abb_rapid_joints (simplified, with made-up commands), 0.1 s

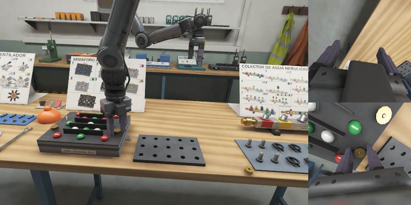R joints -43 84 -65 114 20 -27 150, -59 -435 67, 0 0 -100, 95 32 0, 36. L joints 24 -11 -39 89 16 -115 25, 461 -51 271, 0 0 -100, 0 -100 0, 94. Torso joints 689. Base. Camera -104 -979 399, 30 88 -38, 95 -30 4
T_ROB_R: MoveAbsJ [-42.6,84.3,-64.8,113.9,19.7,-26.7,149.5], v10, fine, tool0;
T_ROB_R: g_MoveTo 35.5;
T_ROB_L: MoveAbsJ [23.7,-11.2,-39.0,88.7,15.9,-114.8,25.3], v10, fine, tool0;
T_ROB_L: g_MoveTo 94.0;
Set_torso [689.4];
Set_base [0.0,0.0,0.0];

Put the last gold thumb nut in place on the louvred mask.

T_ROB_R: MoveAbsJ [-43.7,87.5,-65.4,117.0,21.7,-26.9,149.9], v150, fine, tool0;
T_ROB_L: MoveAbsJ [23.7,-11.2,-39.0,88.6,15.9,-114.7,25.3], v10, fine, tool0;
Set_base [-0.2,0.1,0.0];
